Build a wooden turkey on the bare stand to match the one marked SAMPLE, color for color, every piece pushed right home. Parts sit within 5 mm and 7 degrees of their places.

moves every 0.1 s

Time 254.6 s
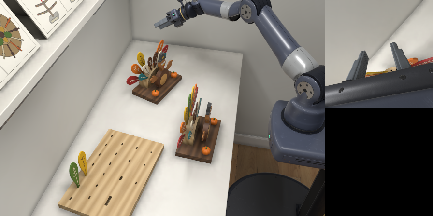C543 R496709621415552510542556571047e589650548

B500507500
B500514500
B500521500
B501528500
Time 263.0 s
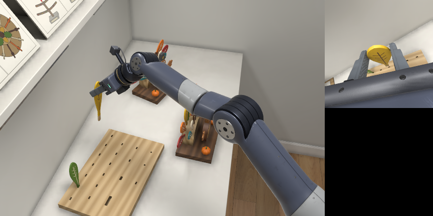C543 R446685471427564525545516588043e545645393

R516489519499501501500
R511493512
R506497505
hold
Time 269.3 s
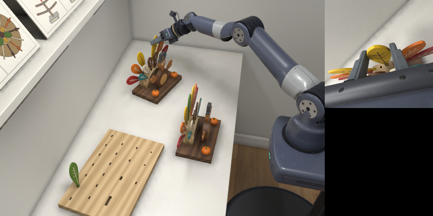C543 R491725610424560524552534579043e580663528

hold
hold
hold
R500503497
R499507496
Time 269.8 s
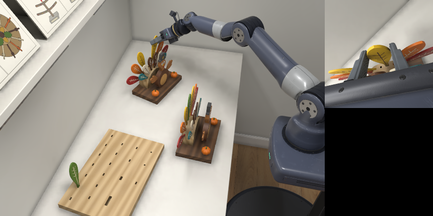C543 R491725610424560524552534578043e580664528

R499509496
R499507497
R500504498
hold
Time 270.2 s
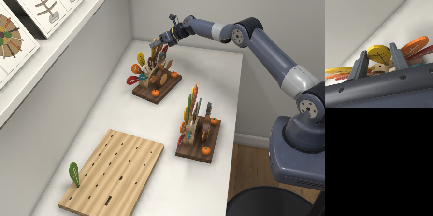C543 R490729609424560524552534578043e580665528

hold
R501499499500500500510
R501499499500500500504
R501498499
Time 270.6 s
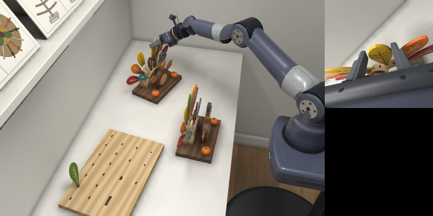C543 R491729609424560524552534578048e580665528

R501496500
R503489502
R505481504
R506472507
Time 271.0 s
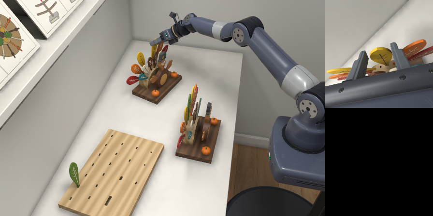C543 R491725610424560524552534578047e580663528

R506468506502499499500
R499472490510492496500
R491478472520484494500
R486486462527478492500
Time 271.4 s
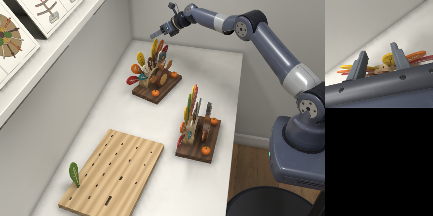C543 R491714608424561524546523586047e581654525

R486491461531476491500
R486495462531476490500
R486495463532475490500
R487496465532475490500
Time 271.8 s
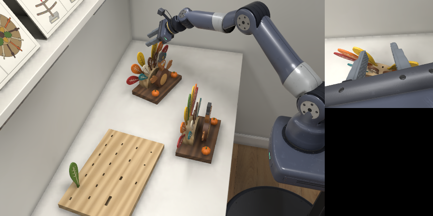C543 R484711592425561525513477596047e578643516

R488497467532475490500
R488497467532474489500
R489497469531475489500
R489497469531475490500
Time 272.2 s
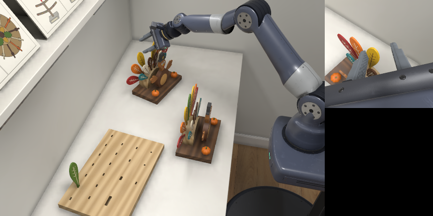C543 R479710578425561525472436572047e576637508

R489498469531474490500
R488497469531474490500
R488497469531475490500
R489498468531475490500
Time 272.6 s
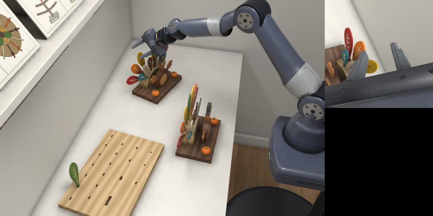C543 R472709563426562526440421514047e574633501

R488498467532474489500
R487498467532474489500
R487497466531475490500
R487498463530475490500
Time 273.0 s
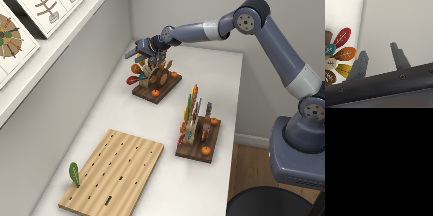C543 R467709551426562526433436462047e571630493

R486498462529476490500
R486498464527478491500
R488498468522482492500
R492498477515488495500
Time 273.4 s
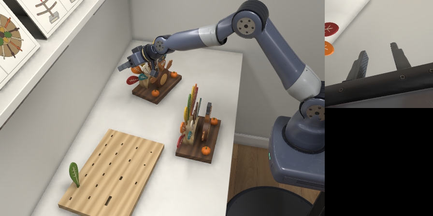C543 R460708534426562527449475418047e568629486

R495498485509493497500
R499499492
R500499497501499500500
hold
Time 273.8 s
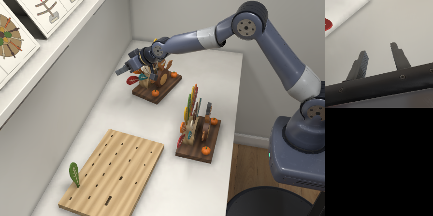C543 R458708530427562527454483413047e567628484

hold
hold
hold
R502500501
hold
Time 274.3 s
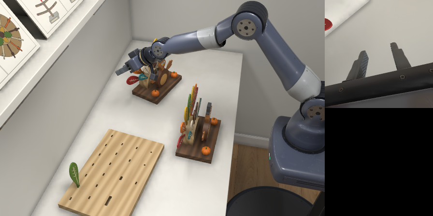C543 R458708530426562527454483413047e567628484

hold
hold
B500504500
B500515500
B501528500
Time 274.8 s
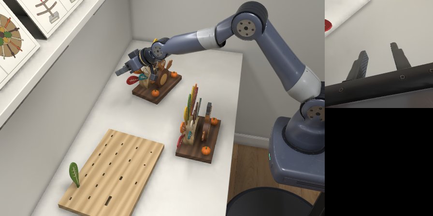C543 R458708528426562527454483413047e567628481

B501533501
B501526501
hold
hold
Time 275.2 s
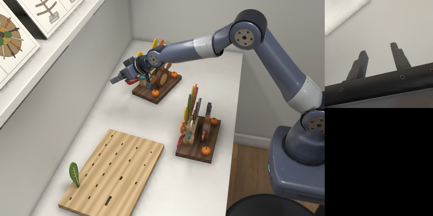C543 R454708516426562527454484413047e564628471

R502499504499500500500
hold
hold
hold
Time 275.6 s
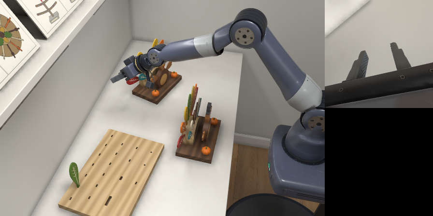C543 R454708518426562526454483413047e564628472

hold
R498501492504496499500
R494503482510492497500
R490506471518486494500
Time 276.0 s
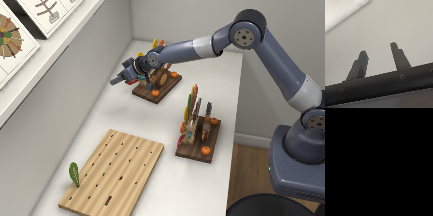C543 R453709514426562526459490409047e563629470

R487508464524480491500
R486509462528477490500
R487508464529476490500
R488508465529475490500
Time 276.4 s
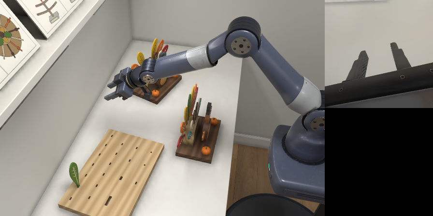C543 R446713498427563527492531405047e558631463

R488506468529475490500
R488507468530475489500
R489507469530475489500
R489506470529476490500
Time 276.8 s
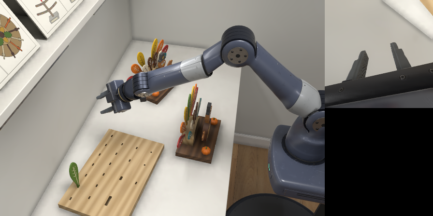C543 R440717484427563527532566432047e554635456

R489507471529476490500
R489507470529475489500
R490507471529475489500
R490506471528475489500
